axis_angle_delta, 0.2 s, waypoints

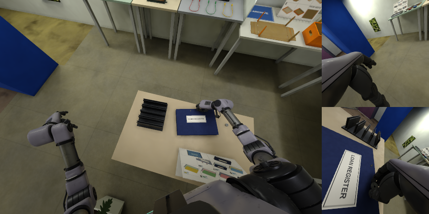R 376 -445 828, -1 0 -100, 75 67 -1, 17, tips 15 30 124, 22 62 125, 5 62 125, -11 41 59, -27 38 54. L 575 432 1047, 14 -6 -99, -92 -39 -10, 96, tips 15 12 123, 26 -105 124, 5 -106 125, -16 -106 122, -40 -102 103. Base. Camera 212 -21 1702, 34 -13 -93, -37 -93 0

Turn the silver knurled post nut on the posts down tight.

right position: 0.0 -0.1 -0.1; rotation: 0.00 -0.02 -1.00 24.5; gripper: 0.2; thumb: 0.1 1.5 -0.4; index: -0.1 -0.8 -0.3; middle: 0.0 -0.9 -0.3; ring: 0.0 0.0 -0.2; little: 0.0 0.1 -0.2
left position: 0.0 0.0 0.0; rotation: 0.85 -0.20 0.49 0.1; thumb: 0.0 0.0 0.0; index: 0.0 0.0 0.0; middle: 0.0 0.0 0.0
base: 0.0 0.0 0.0
